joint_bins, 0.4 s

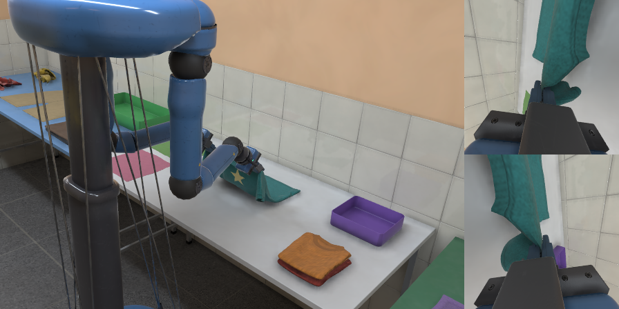R joints -16 -8 106 -17 -51 -68, 540 -132 179, 76 -1 -65, 65 -1 76, 7. L joints -16 -8 106 -15 -51 -71, 543 129 180, 75 -1 -66, -66 1 -75, 6. Torso joints 800. Base. Camera -753 -1111 953, 69 60 -40, 67 -74 5

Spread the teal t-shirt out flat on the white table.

118 106 124 108 153 155 16 119 106 125 110 153 151 13 128 128 128 128
